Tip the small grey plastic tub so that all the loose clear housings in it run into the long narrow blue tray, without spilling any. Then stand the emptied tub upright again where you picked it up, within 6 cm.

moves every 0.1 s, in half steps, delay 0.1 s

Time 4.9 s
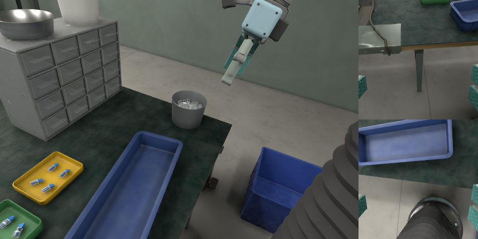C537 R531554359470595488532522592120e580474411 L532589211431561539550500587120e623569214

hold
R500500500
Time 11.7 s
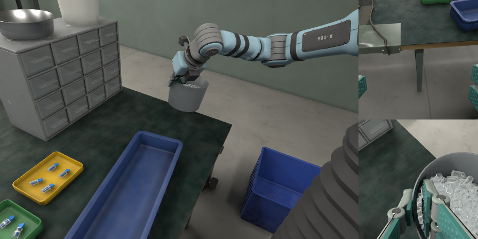C537 R503591418469580551591511539010e576555411 L532589211431561539550500587120e623571213

R476480487489536519500
R478482486489536519500
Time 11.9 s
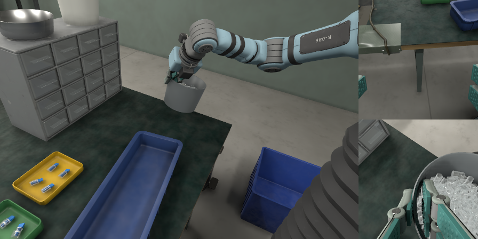C537 R500589418470580552595519525010e573557407 L532589211431561539550500587120e623571213

R476484485489538519500
R476486485487538518500
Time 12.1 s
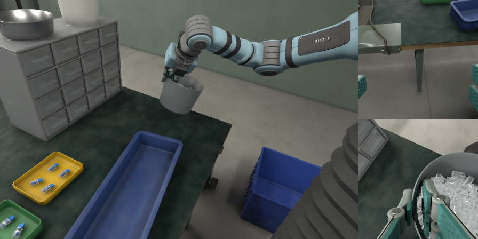C537 R498587416472581552596527511010e569558403 L532589211431561539550500587120e623571213

R478486483489536519500
R477486480489536519500
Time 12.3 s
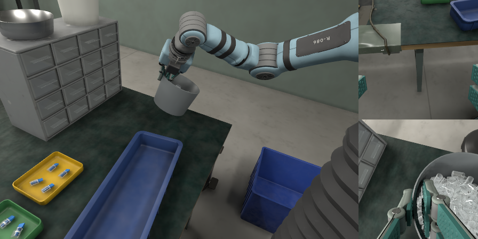C537 R495586415474582551594533495010e565559399 L532589211431561539550500587120e623571213

R476488479487536518500
R474490478486536519500
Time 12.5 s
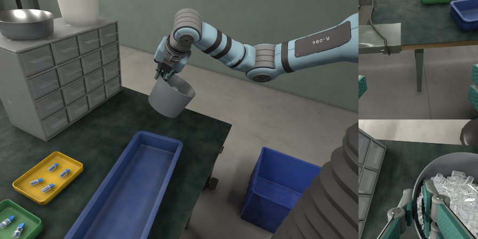C537 R492584413475582551590539481010e562559395 L532589211431561539550500587120e623571213

R476492476489536519500
R477494475487536518500
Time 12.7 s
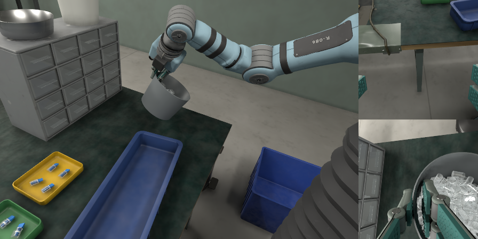C537 R490584410477583550583544466010e558558390 L532589211431561539550500587120e623571213

R475494471486536519500
R475496471486536519500
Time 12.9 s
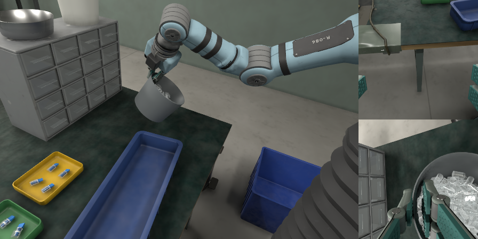C537 R487583408478584550574547453010e555558386 L532589211431561539550500587120e623571213

R474498469486536519500
R475500468487536518500
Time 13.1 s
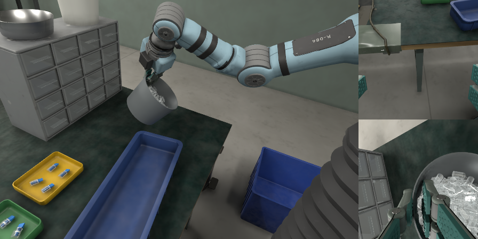C537 R484583405479585548563550440010e552556382 L532589211431561539550500587120e623571213

R475500468487534518500
R475502465486536519500
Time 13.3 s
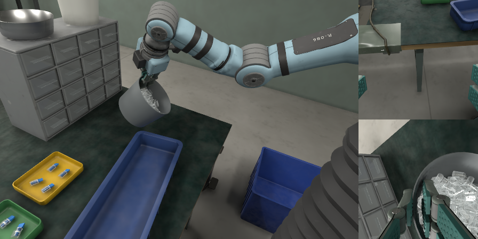C537 R481583402480586547551550430010e549555378 L532589211431561539550500587120e623571213

R476504463484536521500
R476508463486534519500
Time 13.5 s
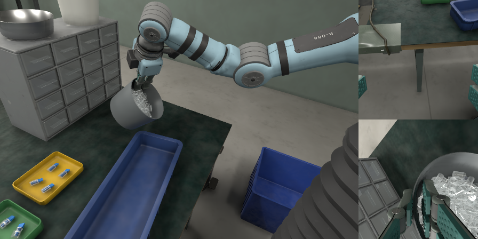C537 R478584398480587546537550421010e547553374 L532589211431561539550500587120e623571213

R476512466486530517500
R482514471488524514500
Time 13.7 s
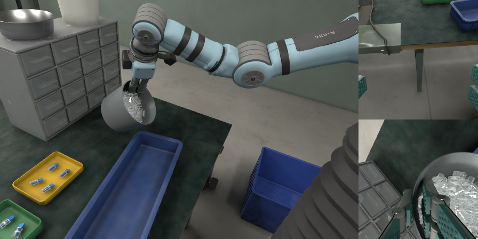C537 R476585394480587544522548415010e545551371 L532589211431561539550500587120e623571213

R490510481492514509500
hold
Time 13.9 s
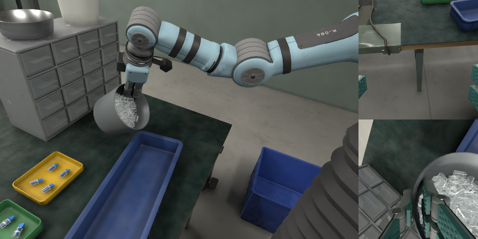C537 R473587391480588543511545411010e544549368 L532589211431561539550500587120e623571213

hold
hold
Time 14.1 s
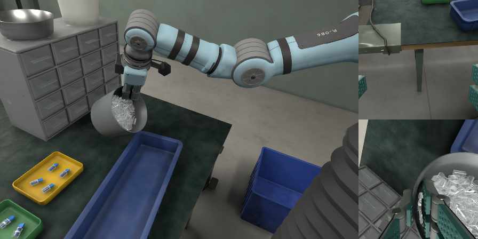C537 R473588390480588542509544411010e544549368 L532589211432561539550500587120e623571213

hold
hold
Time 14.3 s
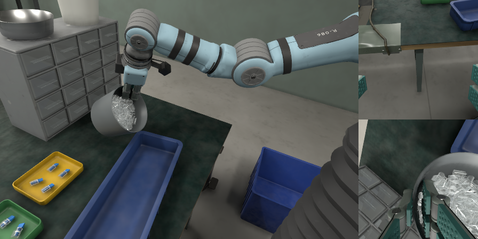C537 R473587390480588542509544411010e544549368 L532589211432561539550500587120e623571213

hold
hold
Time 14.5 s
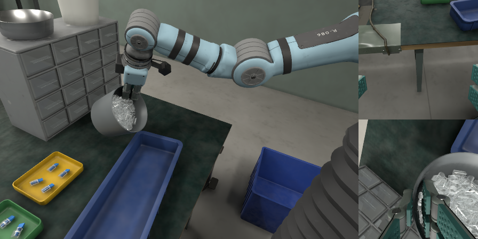C537 R473587390480588542509544411010e544549368 L532589211432561539550500587120e623571213

R500496500499500502500
hold
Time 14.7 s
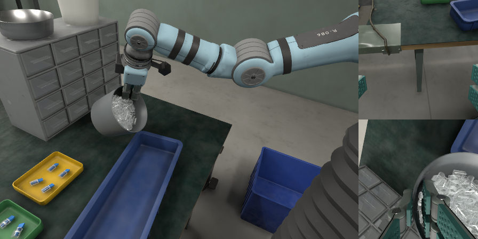C537 R473587390480588542509544411010e544549368 L532589211432561539550500587120e623571213

hold
hold
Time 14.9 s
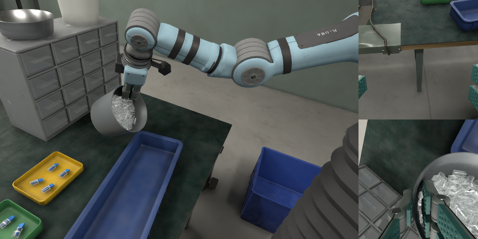C537 R473587390479589542509544411010e544549368 L532589211432561539550500587120e623571213

hold
hold
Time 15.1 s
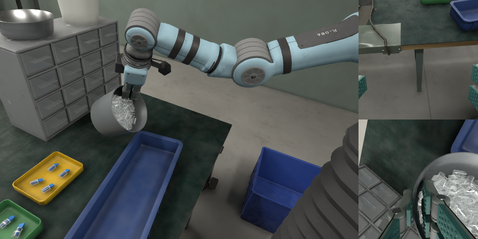C537 R473587390479589542509544411010e544549368 L532589211432561539550500587120e623571213

hold
R507502498502502510500
